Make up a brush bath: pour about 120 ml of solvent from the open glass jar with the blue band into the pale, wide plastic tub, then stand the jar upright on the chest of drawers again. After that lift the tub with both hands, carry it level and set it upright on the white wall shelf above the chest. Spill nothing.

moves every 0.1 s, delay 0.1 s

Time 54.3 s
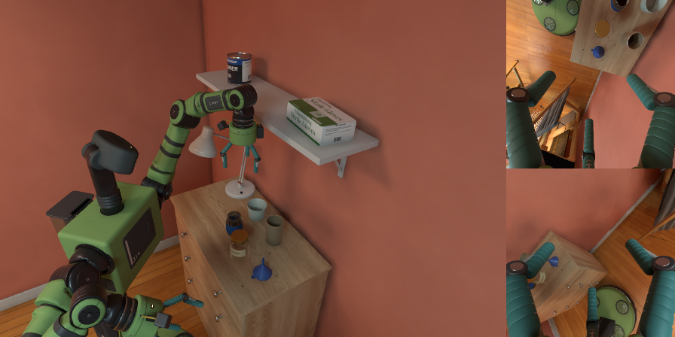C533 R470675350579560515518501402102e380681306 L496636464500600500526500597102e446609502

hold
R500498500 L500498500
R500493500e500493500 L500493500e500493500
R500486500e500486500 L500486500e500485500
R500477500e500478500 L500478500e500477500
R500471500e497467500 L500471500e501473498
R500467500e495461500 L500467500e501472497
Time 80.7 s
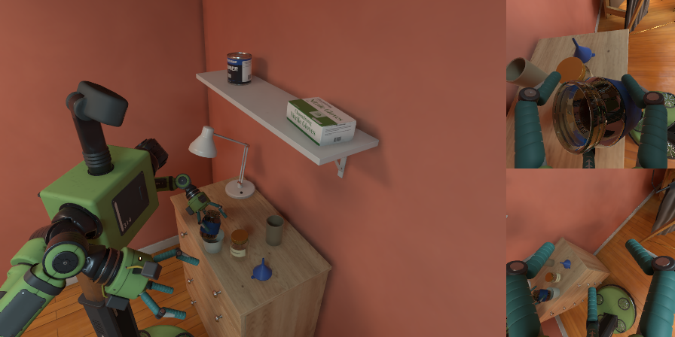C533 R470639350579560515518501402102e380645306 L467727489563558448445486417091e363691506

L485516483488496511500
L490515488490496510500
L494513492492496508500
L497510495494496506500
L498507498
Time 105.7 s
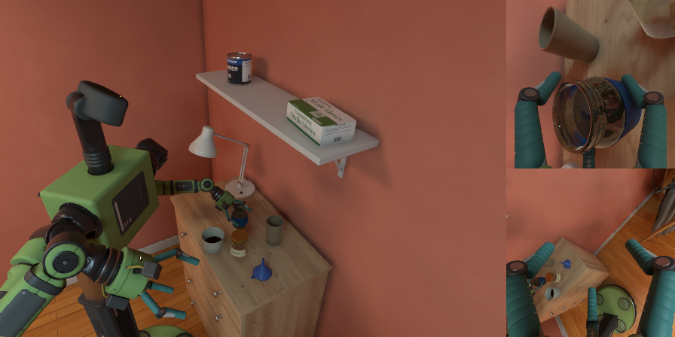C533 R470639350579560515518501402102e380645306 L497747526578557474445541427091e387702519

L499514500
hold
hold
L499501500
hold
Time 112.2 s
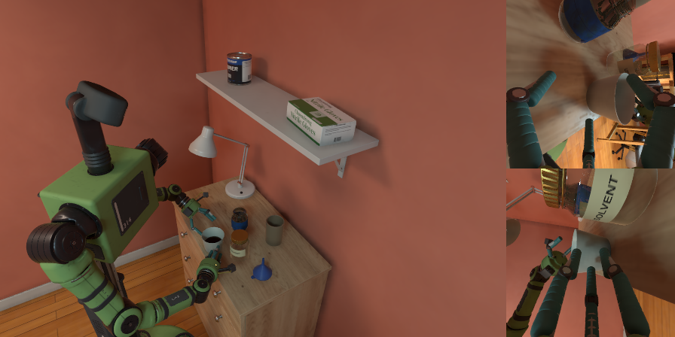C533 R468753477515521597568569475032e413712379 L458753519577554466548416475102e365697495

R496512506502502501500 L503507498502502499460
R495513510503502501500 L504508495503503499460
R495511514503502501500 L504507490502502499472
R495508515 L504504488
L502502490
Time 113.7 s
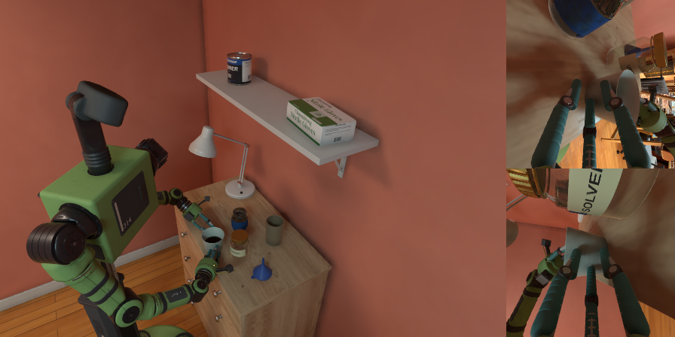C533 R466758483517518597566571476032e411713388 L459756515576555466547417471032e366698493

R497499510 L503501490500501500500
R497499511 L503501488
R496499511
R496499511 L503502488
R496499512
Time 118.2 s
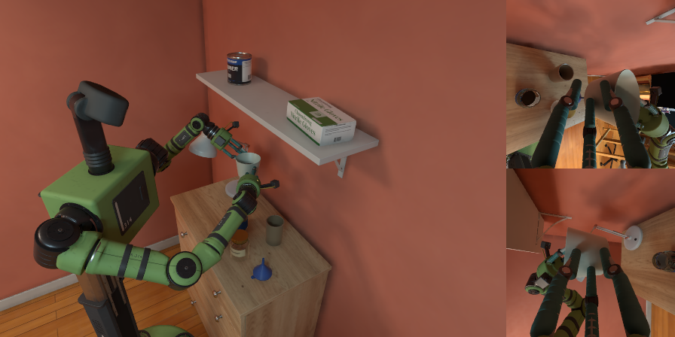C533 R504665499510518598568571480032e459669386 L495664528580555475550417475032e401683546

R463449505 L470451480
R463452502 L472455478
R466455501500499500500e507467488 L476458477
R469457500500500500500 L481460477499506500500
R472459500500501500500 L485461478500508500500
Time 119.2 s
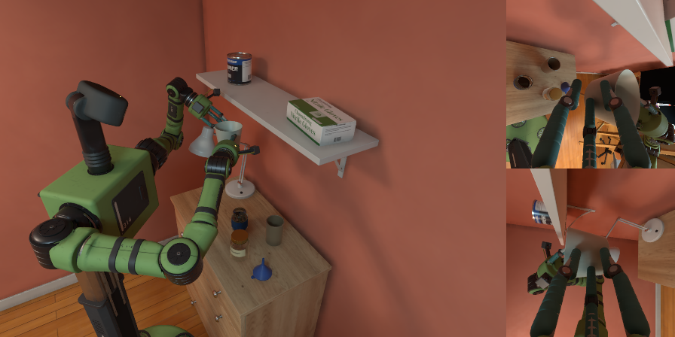C533 R486629491513517598567571479033e464642371 L477628521579555473549417475032e416661558

R496452500499509500500 L514451479499515500500
R502450502499510500500 L521449480499516499500
R510452505499511500500 L529450483500517499500
R517455508499511500500 L535452486500516499500
R522461511499511500500 L540458489500516499500
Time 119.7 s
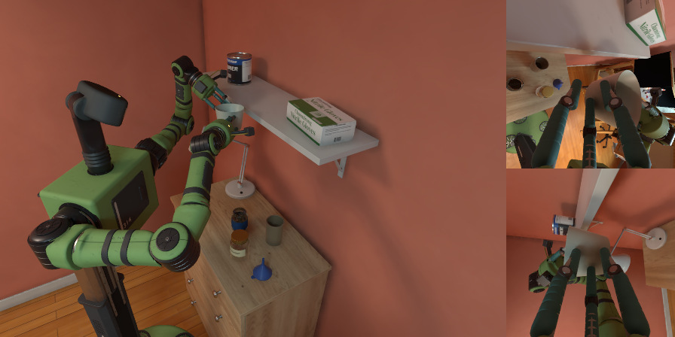C533 R486609487526517595564571470033e462627369 L483608517574556462546417468032e429643559

R527467514499510500500 L543463491499515499500
R530473516499510500500 L544468494499514498500
R533479519498509500500 L544473496499513498500
R535485521498508501500 L544478499499512498500
R536490523498507501500 L544483501499510498500e524478485
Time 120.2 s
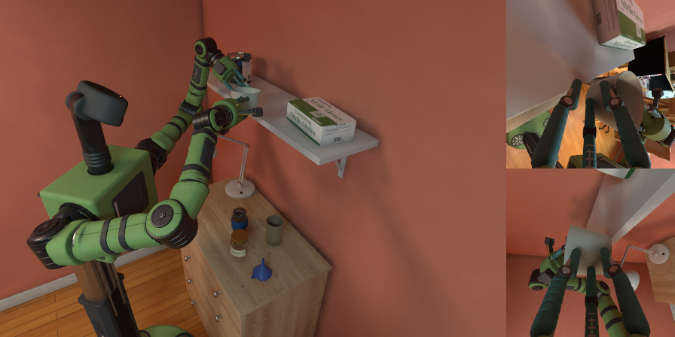C533 R497594488540516590559571462033e460617376 L500594518566556451541418461032e440628555

R536497524498506501500 L542489502499509498500
R535502524499505501500 L540494503499508497500
R532508524 L535499503
R527511523499502501500 L529502502
R521514521 L521505501500505498500
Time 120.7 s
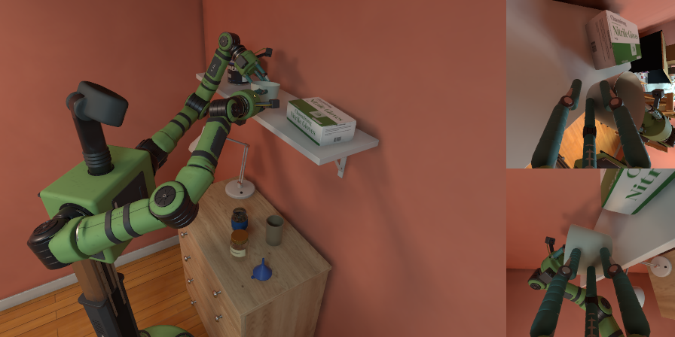C533 R512591494547516587556571457033e459615388 L518592523562556445538418458032e448621550

R515517518 L514507498
R509519514 L507508495
R505519511 L502509492
R501517510 L499507490
R499513509 L498504489
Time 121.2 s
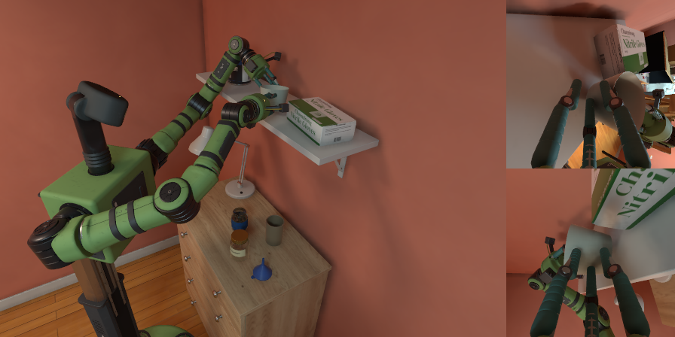C533 R519595497548516586555571456032e460618394 L525596526562556445537418457032e449621549

R499510509498500500500 L497501489
hold
hold
hold
hold
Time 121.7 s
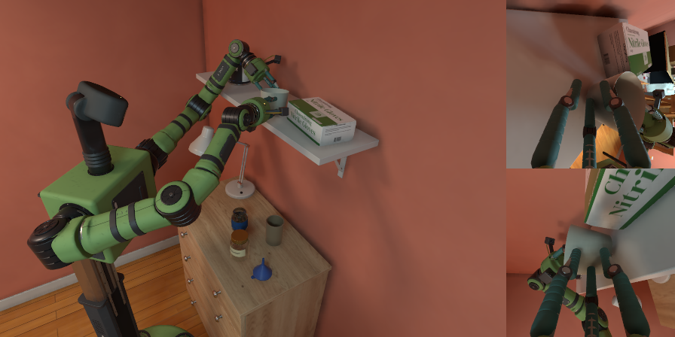C533 R519598497548516586555571456032e460619393 L525599526562556445537418457032e448623551

R499507509 L497495489
R499509509 L496495489
R499511509
R498512510 L496494490
R498510510 L496494489
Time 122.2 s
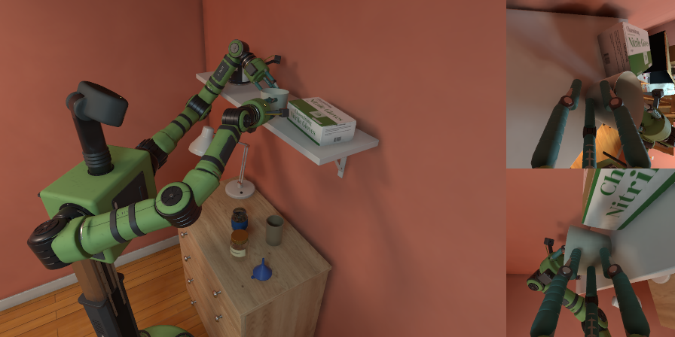C533 R519599497548516586555571456032e460619393 L525599527562556445537418457032e448623551

hold
hold
hold
hold
R496506511 L498497488
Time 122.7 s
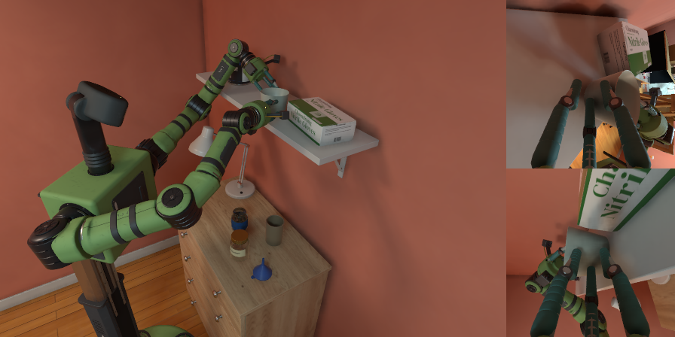C533 R520600497549516586555571456032e461620392 L524598527562556445537418457032e448623551

R496508511 L498499488
R495510511 L498501488
R495511511 L499502488
R495511511 L499502488
R500500500500500500500 L500500500500500500500
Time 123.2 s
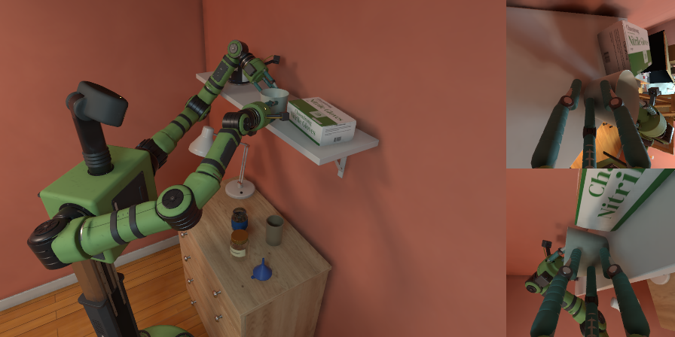C533 R520601497549515586555571456032e461621392 L524599527562556445536417457032e448624551

hold
R502499501
hold
hold
hold
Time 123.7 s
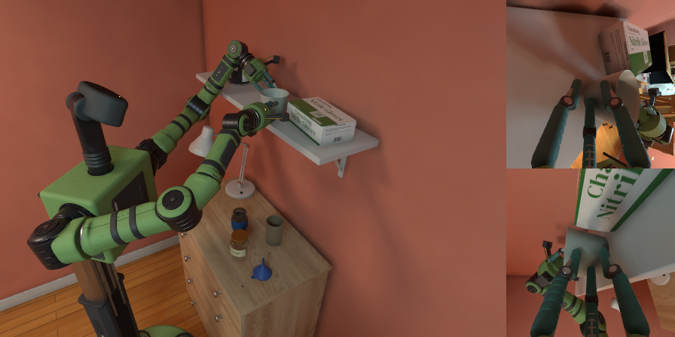C533 R520601496549515586555571456031e461621391 L524599527562556445536417457032e447624551

R497498496 L498498503500500500500
R495497490498500501500 L495496507500499500500
R492495482496501502500 L488493513499496500500
R489492476492503503500 L480491517499491499500
R487488474488505505500 L469490516498486498500
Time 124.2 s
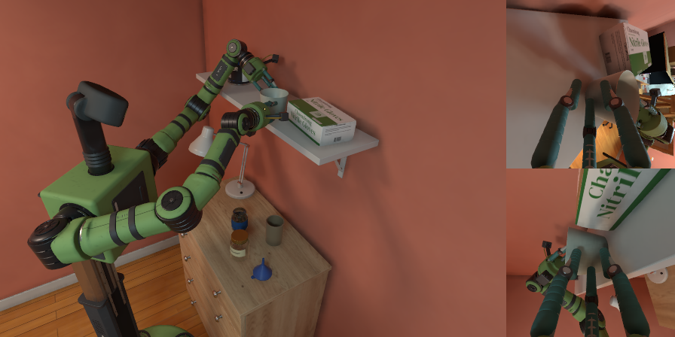C533 R519600494549517585554571455032e461620389 L523598529563556446537417458032e447623551

R485486475485506507500 L462490512497482497500
R487489483488505506500 L469493507497485498500
L481497504
hold
L502501501
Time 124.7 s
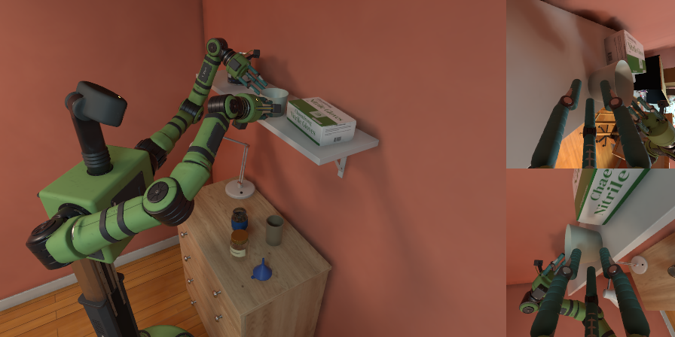C533 R513596486553533578546566441032e458610385 L510595534574552458542415469032e440629555

hold
hold
hold
L497499500
R497498500 L497498500
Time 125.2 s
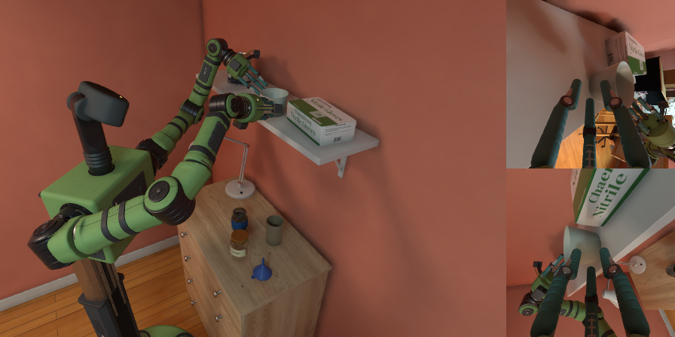C533 R514596485553534578545566440032e458610385 L511595534574552458542415469032e440629555

R498499500
hold
hold
R500500500
L499500500
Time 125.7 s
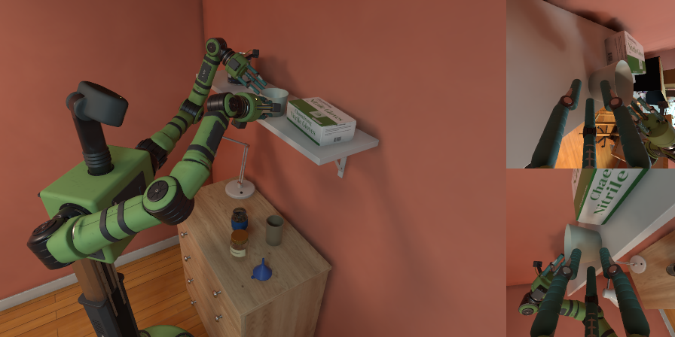C533 R514596485553534578545566440032e458610385 L511594534574552458542415469032e440629555

hold
R499498499498501501540 L494499500500498499540
R495494493493503503540 L481497500498493497540
R490488486489506505540 L465494500497487495540
R485484481487507506540 L453491501496485492540
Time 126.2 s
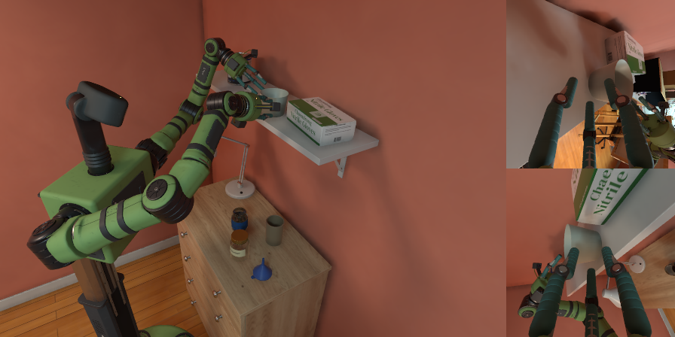C533 R513595485553536576544565438048e457608386 L509594534576551459542414470056e439630556

R481482479488508506531 L449490501496487491526
R484485480491507504500 L456491501497491491500
R489489484494505502500 L468494501498495494500
R497495490497503501500 L484497501499498496500
hold
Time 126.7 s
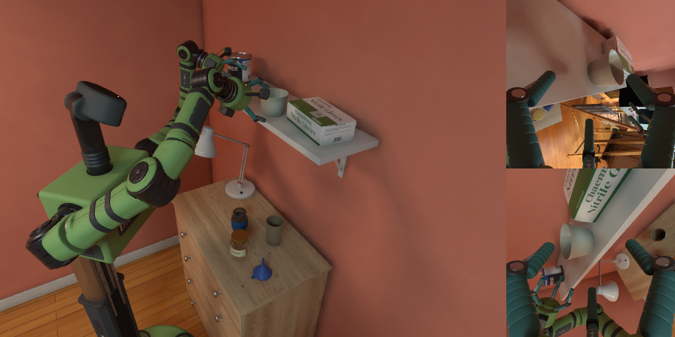C533 R507589477557550565533558426102e451598386 L490591534587540471535408481102e433637558

hold
hold
R499499500
hold
hold
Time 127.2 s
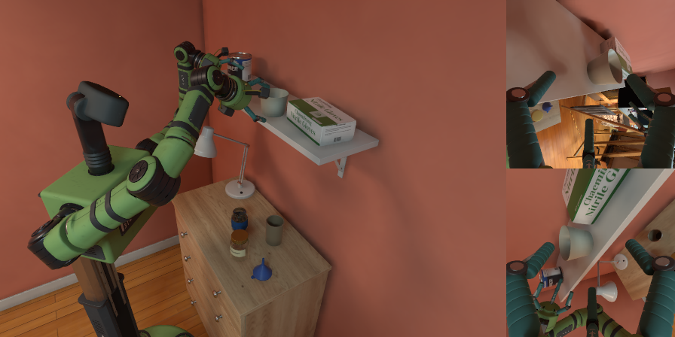C533 R507589476558551564532557425102e451597386 L489590535588538471534408482102e433638558

R501500499 L501500499
R503501499 L503501499
R503501499
hold
hold
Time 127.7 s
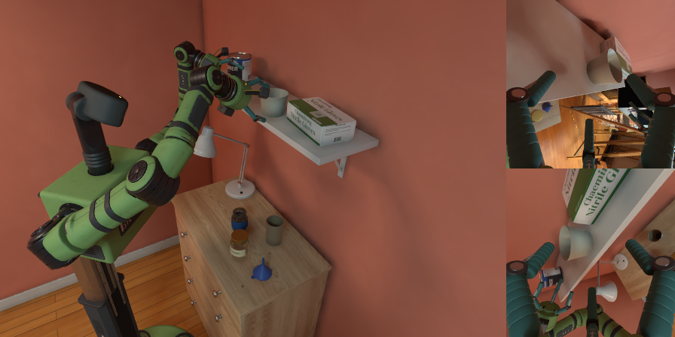C533 R508589476558551564532557425102e451597386 L490591534588538471534408482102e433638558

hold
hold
hold
hold
hold
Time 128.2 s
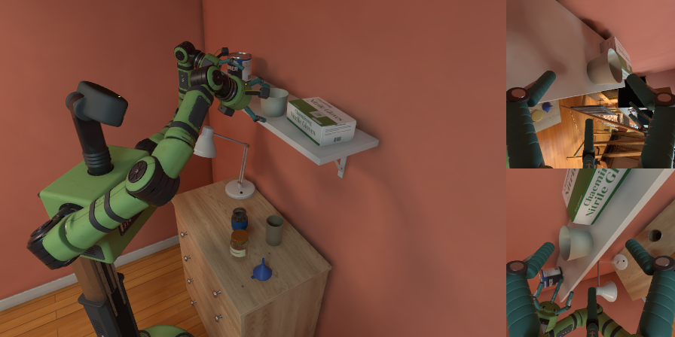C533 R508589476558551564532557425102e451598386 L490591534588538471534408482102e433638558

hold
hold
hold
hold
hold
